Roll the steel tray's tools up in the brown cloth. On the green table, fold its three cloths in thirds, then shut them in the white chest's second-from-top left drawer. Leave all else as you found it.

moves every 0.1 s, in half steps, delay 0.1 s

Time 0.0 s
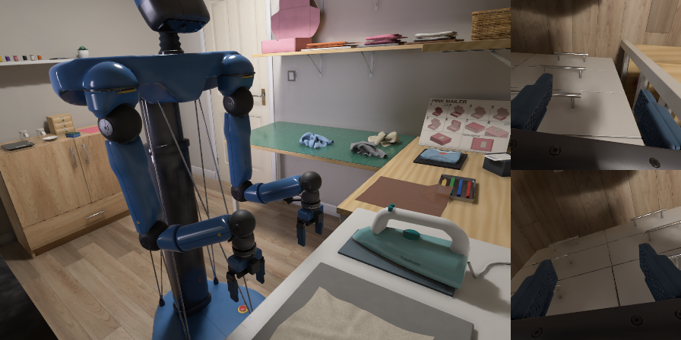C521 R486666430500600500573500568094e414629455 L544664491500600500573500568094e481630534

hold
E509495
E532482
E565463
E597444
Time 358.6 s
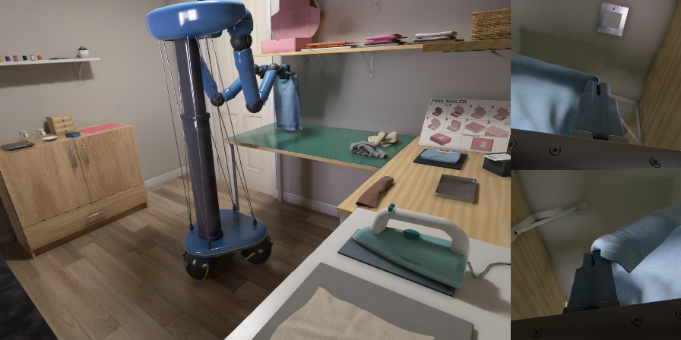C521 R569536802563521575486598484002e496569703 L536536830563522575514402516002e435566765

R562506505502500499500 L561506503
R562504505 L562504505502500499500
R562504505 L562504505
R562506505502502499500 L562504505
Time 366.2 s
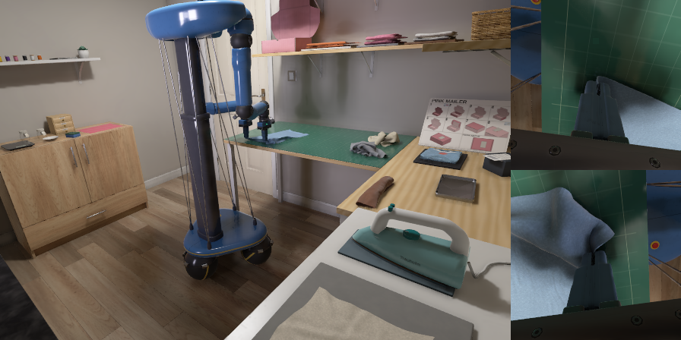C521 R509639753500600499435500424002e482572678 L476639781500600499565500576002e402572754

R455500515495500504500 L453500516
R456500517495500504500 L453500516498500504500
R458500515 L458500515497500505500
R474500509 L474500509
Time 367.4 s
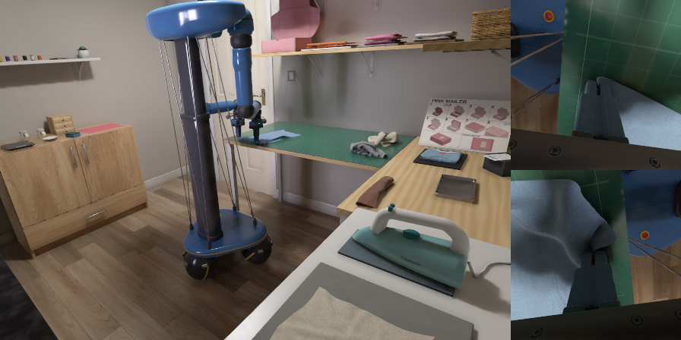C521 R496639758497600496435495424002e484572682 L463639786496600496565506576002e395572750

L500500500
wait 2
R500508500
R502514499500500500530
R503510497
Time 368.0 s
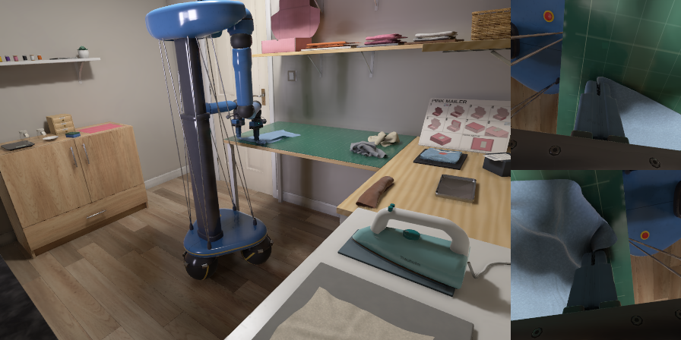C521 R496640758497600496435495424002e484572682 L463639786496600496565506576002e396572750

R503506497
hold
hold
hold
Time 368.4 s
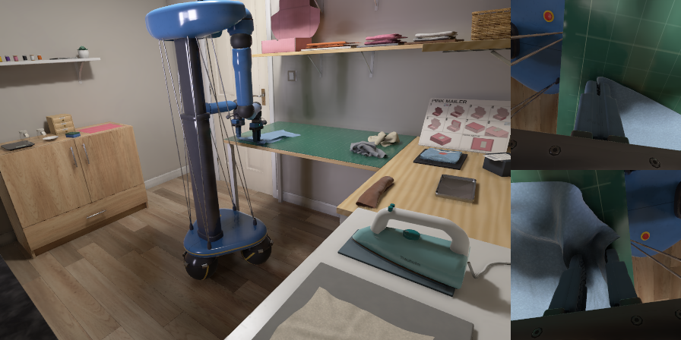C521 R496641757497600496435495424032e484572682 L463639786496600496565506576002e396572750

R500496500
R500480500502500499500
R502466499505500496500
R508462493505500496500
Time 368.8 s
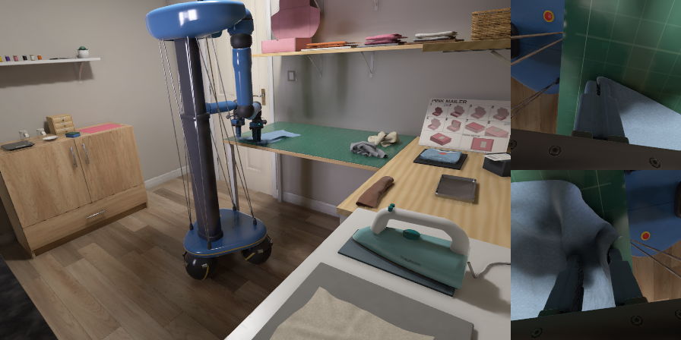C521 R496639758497600497435496424032e484572681 L463639786496600496565506576002e396572750

R518466490505500496500
R537474481
R555484471
R568492465
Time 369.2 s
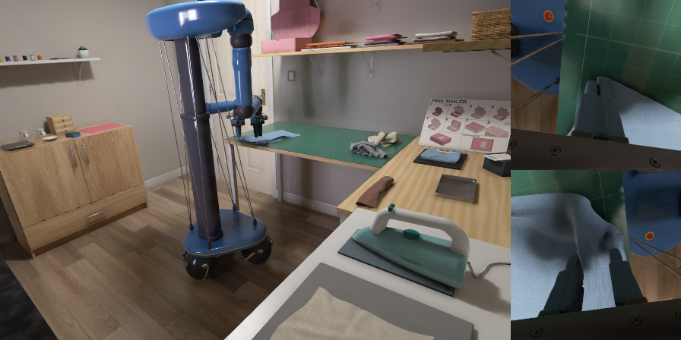C521 R502631754500600500435500424032e482572677 L463639786496600496565506576002e396572750

R575496462
R575498459
R577498460
R577498460
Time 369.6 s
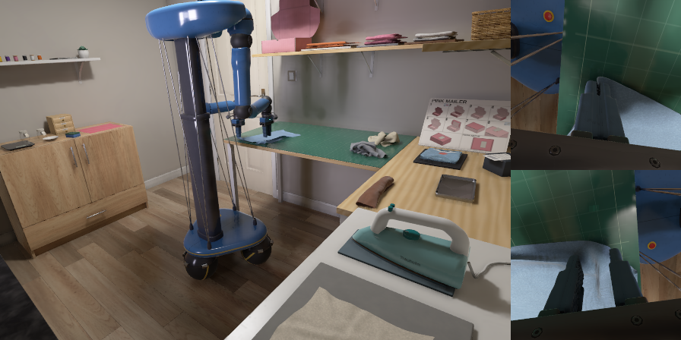C521 R519630746499600500435500424032e480572676 L463639786496600496565506576002e396572750

R572496464
R546498476
hold
hold
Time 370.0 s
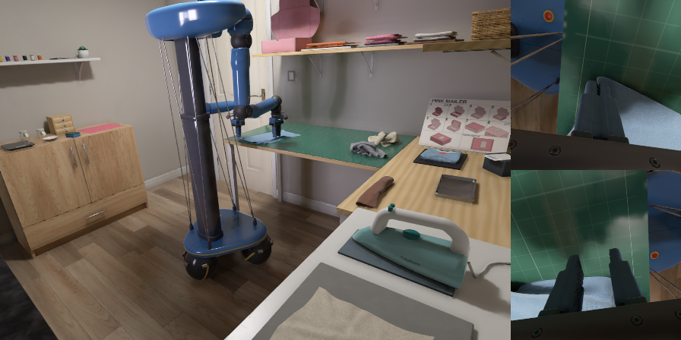C521 R531630739499600500435500424032e479572678 L463639786496600496565506576002e396572750

hold
hold
R484510524500500500494
R468520549500500500488
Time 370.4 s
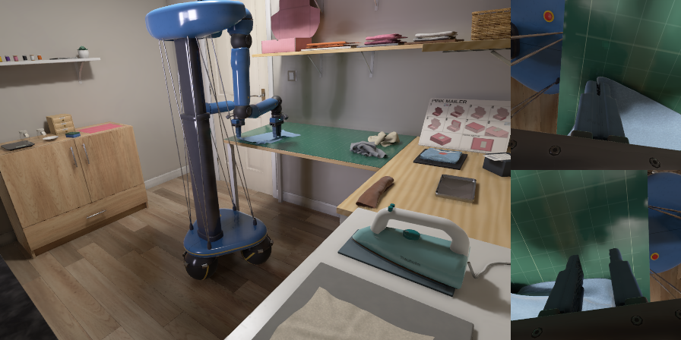C521 R531630739500600500435500424032e480572678 L463639786496600496565506576002e396572750

R462522560
R462522557500500500482
R463522553
R468522546
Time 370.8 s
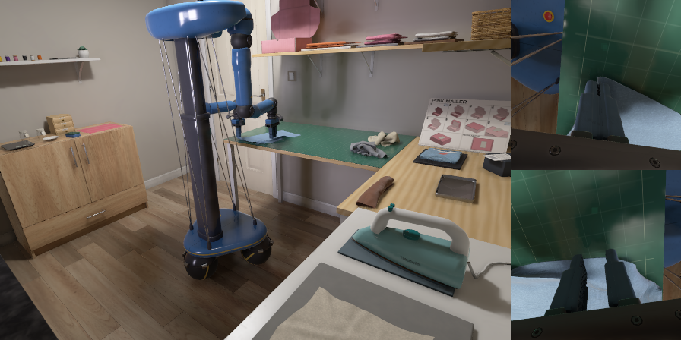C521 R523635751500600499435500424017e483572682 L463639786496600496565506576002e396572750

R479522531
R487526516
R494526508
R497526503
